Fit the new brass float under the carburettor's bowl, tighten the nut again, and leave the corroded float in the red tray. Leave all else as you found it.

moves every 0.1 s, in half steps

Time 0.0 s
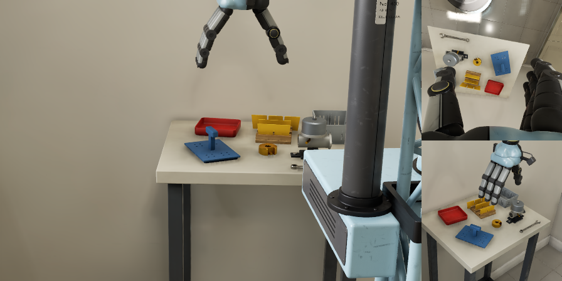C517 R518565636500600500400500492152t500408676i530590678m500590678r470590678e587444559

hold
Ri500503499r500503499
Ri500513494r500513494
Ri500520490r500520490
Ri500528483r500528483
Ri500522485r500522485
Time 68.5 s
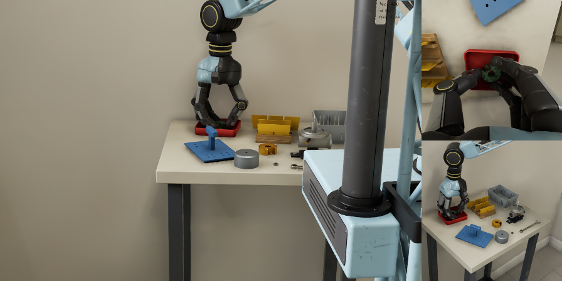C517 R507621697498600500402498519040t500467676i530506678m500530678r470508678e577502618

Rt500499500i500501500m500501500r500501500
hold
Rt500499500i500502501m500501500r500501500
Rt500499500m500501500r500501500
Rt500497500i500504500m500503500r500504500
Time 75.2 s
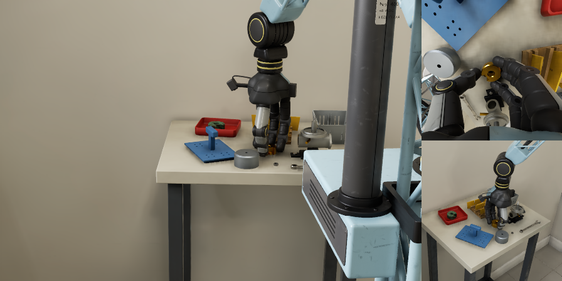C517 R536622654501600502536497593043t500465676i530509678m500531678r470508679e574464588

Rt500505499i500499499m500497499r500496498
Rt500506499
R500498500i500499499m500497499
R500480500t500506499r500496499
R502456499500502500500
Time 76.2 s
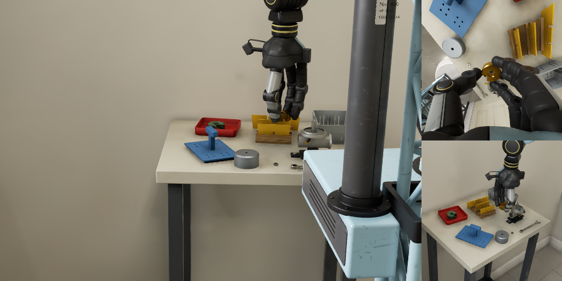C517 R546598652501600503553497585040t500467676i530508677m500530678r470506678e580453574

R581450483498528499500r500495498
R579470484498524499500
R568488487498518499500
R546504490499512498500t500506499r500497499
R524514494501508498500t500505499i500500501m500496499
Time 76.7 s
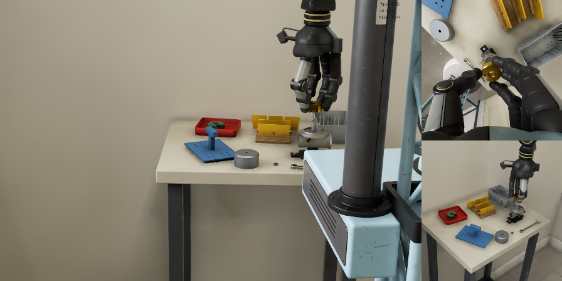C517 R562594648502600502567497575040t500467676i530508677m500530678r470506678e587447565

R509512498
hold
Ri500499499
hold
hold
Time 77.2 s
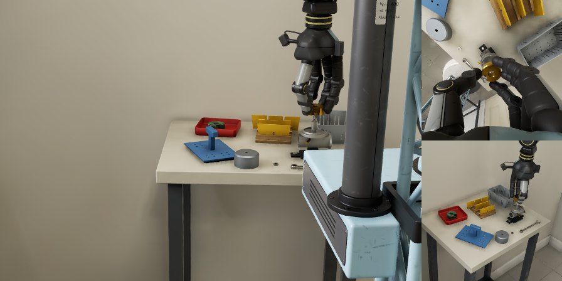C517 R563595648502600503567497574041t500467676i530508677m500530678r470506678e587447565

R500504500
R498508499
R498512499
R498510499500502500500
R501510498
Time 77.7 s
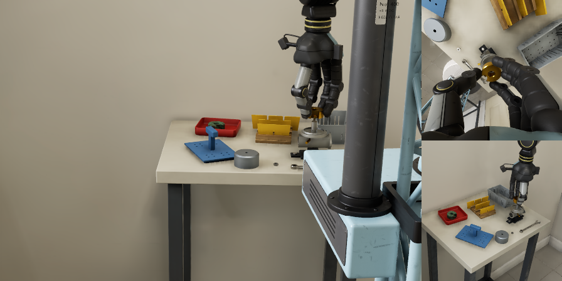C517 R563597648502600502568497573041t500467676i530508677m500530678r470506678e586448567

R501510498
R500512500
R500512500
R500510500
R500510500
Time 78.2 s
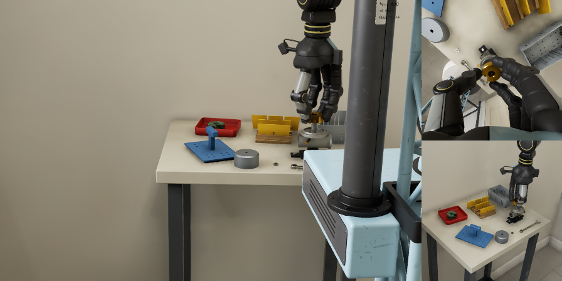C517 R563600648502600502568497573040t500467676i530508677m500530678r470506678e586449568

R500510500
R500510500
R500510500
R500510500
R500510500
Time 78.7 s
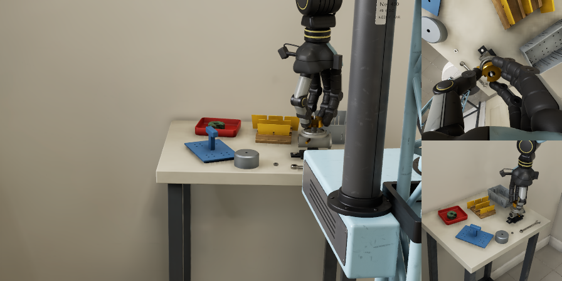C517 R563603648502600502568497573041t500467676i530509677m500530678r470506678e585450570

R500510500
R500510500i500501500
R500512500
R500510500
R500510500
